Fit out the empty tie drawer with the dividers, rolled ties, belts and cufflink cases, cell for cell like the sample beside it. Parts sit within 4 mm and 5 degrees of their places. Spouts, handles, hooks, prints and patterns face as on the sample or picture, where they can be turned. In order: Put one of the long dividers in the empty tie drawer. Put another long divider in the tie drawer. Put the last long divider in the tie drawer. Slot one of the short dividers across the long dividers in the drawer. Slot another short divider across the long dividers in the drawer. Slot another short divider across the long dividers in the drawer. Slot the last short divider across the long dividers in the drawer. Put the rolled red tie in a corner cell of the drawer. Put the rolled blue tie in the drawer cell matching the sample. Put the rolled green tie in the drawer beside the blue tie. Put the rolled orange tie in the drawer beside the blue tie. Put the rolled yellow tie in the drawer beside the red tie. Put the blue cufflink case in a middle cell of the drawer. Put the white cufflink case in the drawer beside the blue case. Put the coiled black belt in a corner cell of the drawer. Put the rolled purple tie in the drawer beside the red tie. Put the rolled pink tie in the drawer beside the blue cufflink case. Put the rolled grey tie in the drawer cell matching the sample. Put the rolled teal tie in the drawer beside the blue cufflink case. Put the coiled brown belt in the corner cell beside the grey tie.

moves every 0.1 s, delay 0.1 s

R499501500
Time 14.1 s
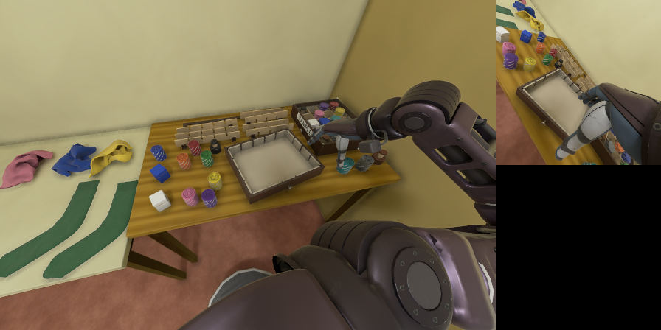C552 R550578325500600500447500585081t513490603i518589604m503590605r489590602l476588586e607564264

R499499500
R498495500e500493501
R498488500e500485501
R498481500e500478501
R499476500e500476502
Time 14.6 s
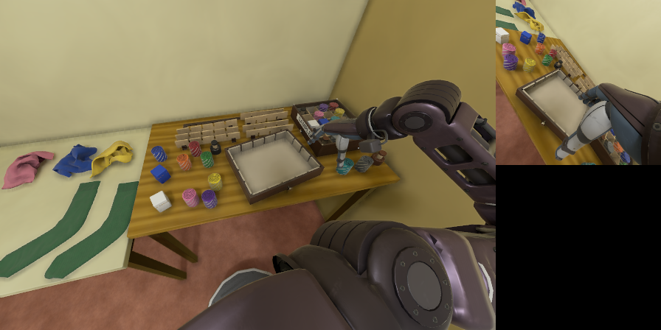C552 R550577325500600500447499585081t513490603i518589604m503590605r489590602l476588586e607564264

R499471500e500473505
R499476500e500477504
R498483500e500482502
R498483500e499481502
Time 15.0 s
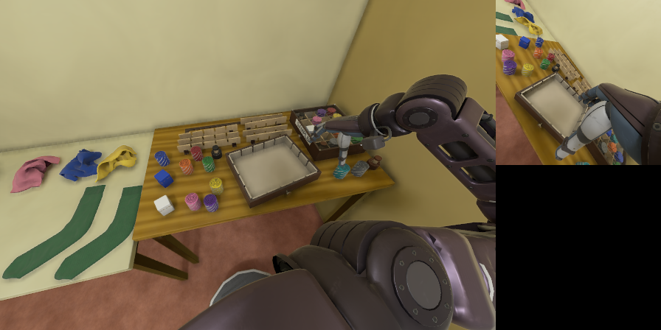C552 R550575325500600500447500585081t513490603i518589604m503590605r489590602l476588586e607563265

R498480500e499478502
R498478500e500476502
R499480500e500477501
R499481500e500479501
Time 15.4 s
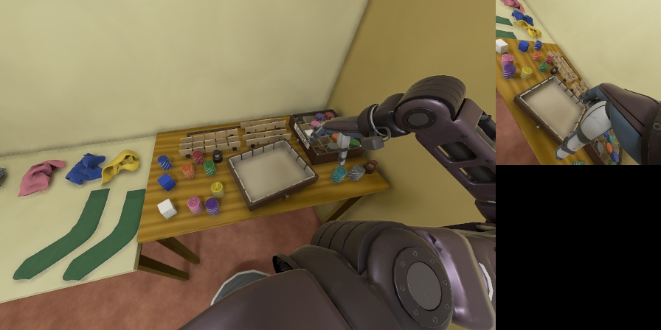C552 R550576325500600500447500585081t513490603i518589604m503590605r489590602l476588586e607564265

R499482501e500480501
R498481501e500480502
R498481500e500480501
R498481500e500479501
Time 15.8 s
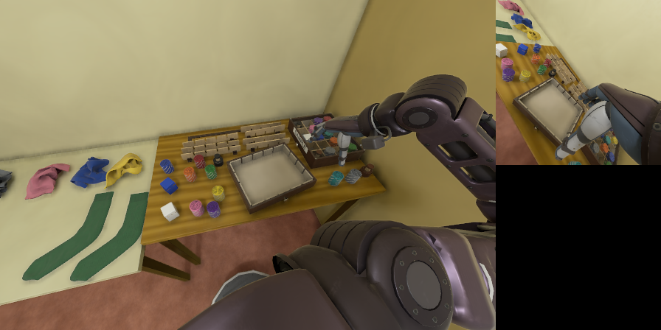C552 R550575325500600500447500585081t513490603i518589604m503590605r489590602l476588586e607564265

R499481500e500479501
R499482500e500480501
R498484500e500481501
R498488500e500483499
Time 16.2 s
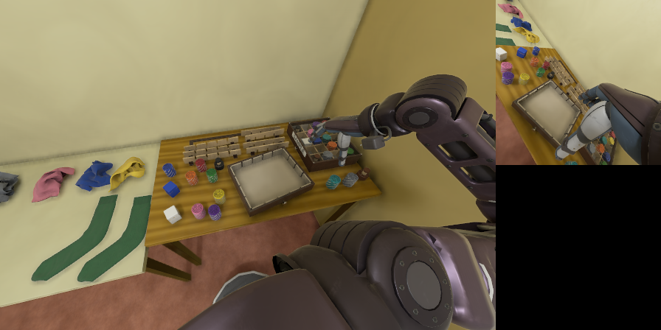C552 R550575325500600500447500585081t513490603i518589604m503590605r489590602l476588586e607564265

Re500488498
hold
hold
hold
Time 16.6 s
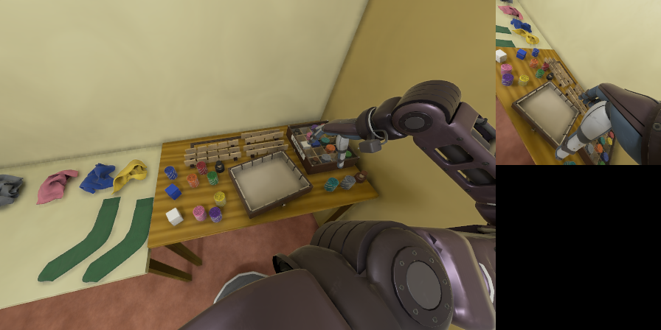C552 R550577325500600500447500585081t513490603i518589604m503590605r489590602l476588586e607564264

hold
hold
B505497502
B515492507
B527486513
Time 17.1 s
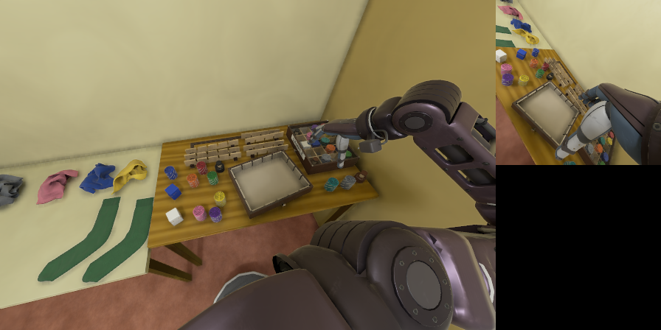C551 R550577325500600501447499585081t513490603i518589604m503590605r489590602l476588586e607564265

B537481518
B546477522
B553473525
B556471526
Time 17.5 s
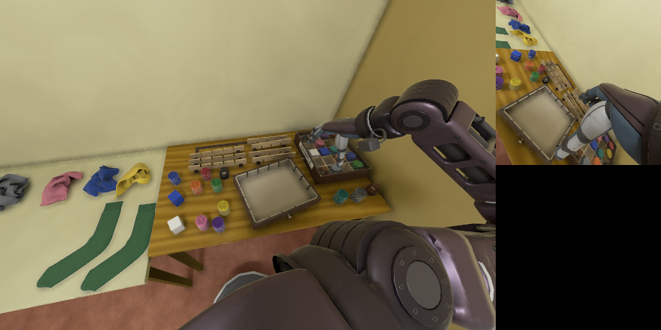C551 R550577326500600500447499585081t513490603i518589604m503590605r489590602l476588586e607564266

B558471527
B558471527
B555472526
B548475523
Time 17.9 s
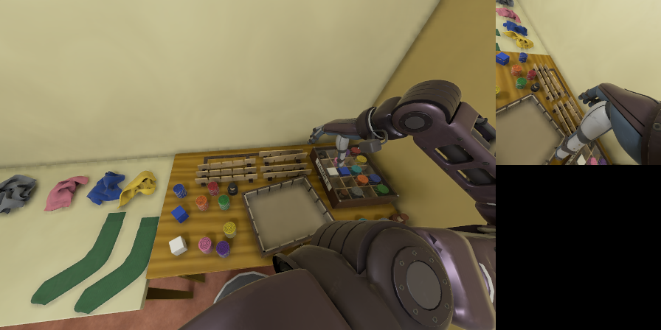C552 R550577325500600501447499585081t513490603i518589604m503590605r489590602l476588586e607564264

B541479520
B532484515
B521489510
B509495504
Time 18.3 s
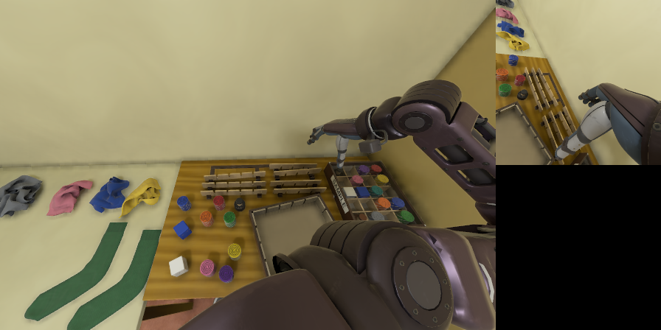C552 R550577324500600500447500585081t513490603i518589604m503590605r489590602l476588586e607564263

hold
hold
hold
hold
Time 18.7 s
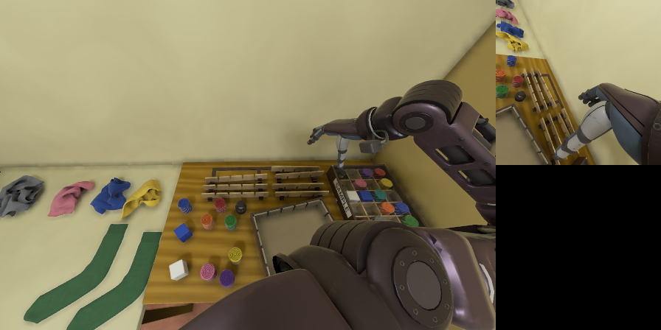C552 R550577324500600500447499585081t513490603i518589604m503590605r489590602l476588586e607564264

hold
hold
hold
hold
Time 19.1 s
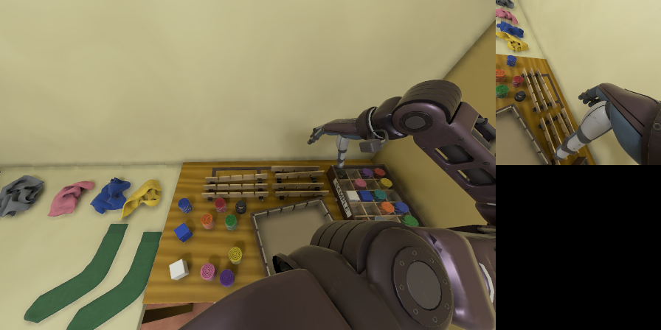C552 R550577325500600500447500585081t513490603i518589604m503590605r489590602l476588586e607564264

hold
hold
hold
Rr500499500
Ri501500500r500485501l500495502
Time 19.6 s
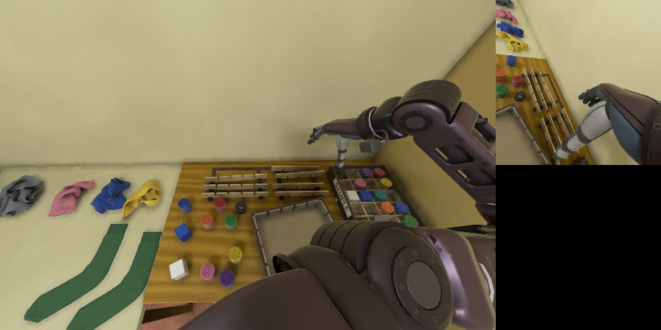C552 R550577325500600500447500585081t513490603i518589604m503590605r489590602l476588586e607564264

Ri502500500m501500500r501459492l503472506
Rm502500500r502448467l506450491
Rr502464457l505453467
Rr501487465l501476462
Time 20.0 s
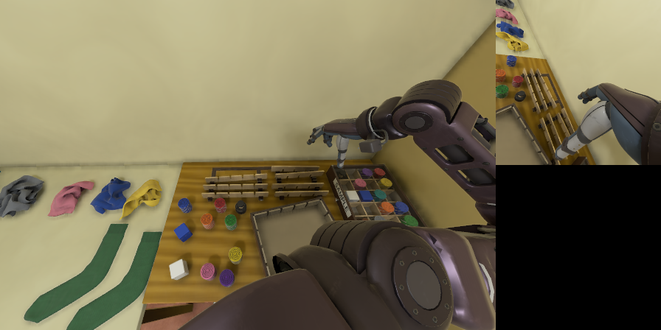C552 R550577325500600500447500585081t513490603i520589604m505590605r491539581l481545585e607564264

Rl501495476
Rr500500494l501502491
Rl501500497
hold
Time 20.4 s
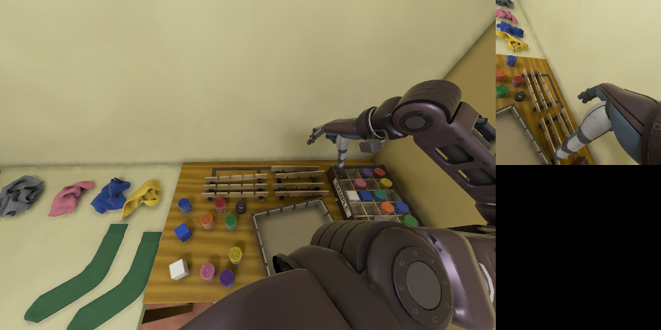C552 R550577325500600500447500585081t513489603i520589604m505590605r491534556l482533552e607564264

R498503501499501501500l500500499
R498505502499502502500
R497507503498503503500e498506504
R497509503497504504500e498509503
R496512504496505505500e496511506
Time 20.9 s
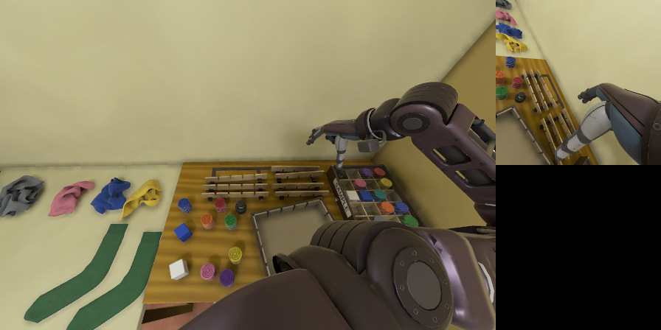C552 R550578325497600499449500586081t513489603i520589604m505590605r491534556l482533551e607565264

R495514505496505505500e497512504
R494516506495506506500e496514506
R492519507494507507500e495514507
R490521508493508508500e494517508
